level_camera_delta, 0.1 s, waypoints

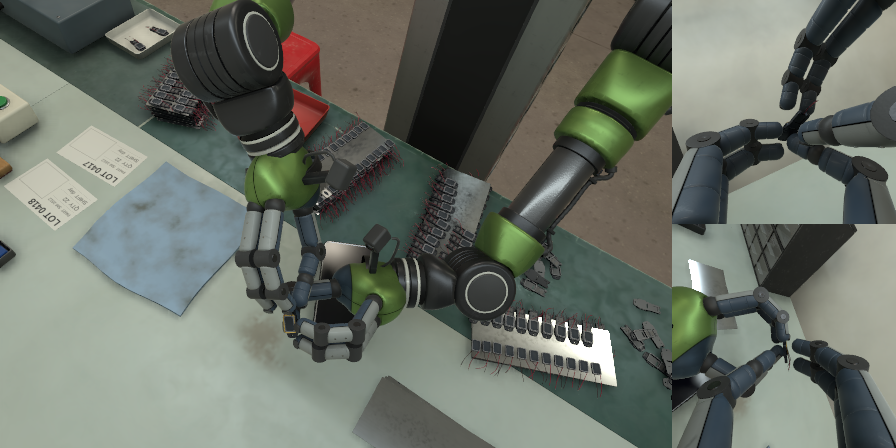R -10 435 195, 9 52 -85, -59 -66 -47, 18, tips 0 -18 146, 12 17 147, -12 17 146. L -6 453 160, -76 -30 -58, -64 42 64, 3, tips 0 11 130, 12 -10 131, -12 -7 130. Camera 621, 7 84 54, 100 -9 0

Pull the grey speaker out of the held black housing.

R499500500500500499486t500509500i500493500m500493500 L499499500500500500497t500499499i500502499m500500500
